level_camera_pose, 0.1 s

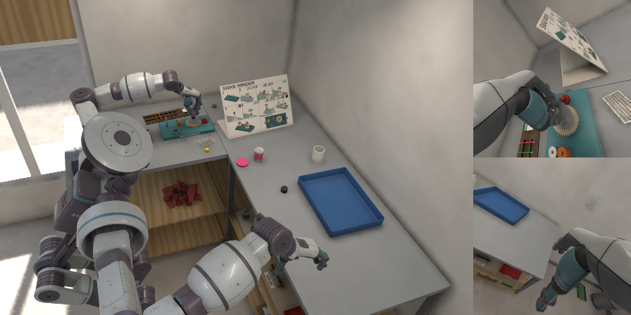R 238 1073 708, 0 100 0, 96 0 27, 119, tips 21 -14 152, 30 130 154, 6 130 155. L -198 1269 1850, 1 100 -1, -74 0 -67, 14, tips 21 -41 152, 33 -77 154, 8 -74 154. Base. Camera 1387, 3 66 75, 100 -4 0
R560768427500600500596500527119t500500500i500500500m500500500 L451817712501600499426500433014t500500500i500500500m500500500 B500500500

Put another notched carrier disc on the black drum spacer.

L451818712501600499426500433000t500491497i499504499m500504498
